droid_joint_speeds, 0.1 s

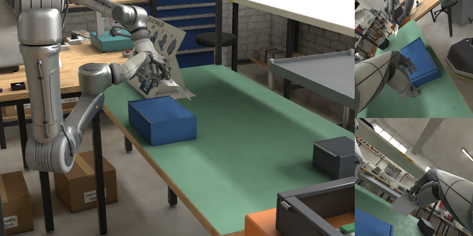R joints -3 2 -58 105 -88 -58 78, 473 56 1001, 83 -1 -56, 56 0 83, 0, tips 18 47 133, 25 57 135, 7 59 134, -11 51 130. L joints 38 75 -60 123 86 -47 -33, 484 282 917, -1 9 -100, -15 98 9, 49, tips 13 -18 134, 25 -84 135, 6 -84 135, -12 -85 132. Torso joints 823. Base. Camera -109 -1514 1477, 35 87 -35, 93 -37 -2

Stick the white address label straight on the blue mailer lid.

[0.36, -0.30, -0.42, -0.48, 0.03, -0.56, 0.07, 1.00, 0.000, 0.000, 0.000, 0.000, 0.000, 0.000, 0.000, 0.000, 0.000, 0.000, 0.000, 0.000, 0.01, 0.00, 0.00, 0.00, 0.01, -0.01, 0.00, 0.52, 0.000, 0.000, 0.000, 0.000, 0.000, 0.000, 0.000, 0.000, 0.000, 0.000, 0.000, 0.000, -0.003, 0.000, 0.000, 0.00]
